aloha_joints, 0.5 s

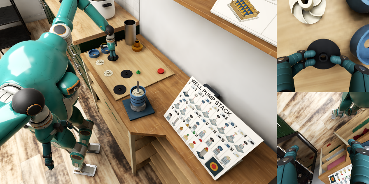R joints -13 104 61 126 -57 108 138, 254 -360 1135, 0 -1 -100, 0 100 -1, 126, tips 0 -75 146, 12 74 147, -12 74 147. L joints 87 118 -121 117 -90 43 121, 232 534 815, 1 0 -100, -32 95 0, 33, tips 0 25 129, 12 -25 131, -12 -25 131. Torso joints 469. Base. Camera 557 -613 1730, -7 66 -75, 99 10 -1
[1.516, 2.057, -2.115, 2.044, -1.572, 0.745, 2.114, 0.26, 0.000, 0.025, 0.129, 0.012, -0.025, 0.131, -0.012, -0.025, 0.131, -0.235, 1.822, 1.062, 2.198, -0.987, 1.888, 2.416, 1.00, 0.000, -0.075, 0.146, 0.012, 0.074, 0.147, -0.012, 0.074, 0.147, 0.469, 0.000, 0.000, 0.000]

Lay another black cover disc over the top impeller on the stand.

[1.509, 2.046, -2.121, 2.039, -1.577, 0.731, 2.120, 0.18, 0.000, 0.021, 0.129, 0.012, -0.019, 0.130, -0.012, -0.020, 0.130, -0.235, 1.823, 1.062, 2.197, -0.987, 1.887, 2.416, 1.00, 0.000, -0.075, 0.146, 0.012, 0.074, 0.147, -0.012, 0.074, 0.147, 0.469, 0.000, 0.000, 0.000]
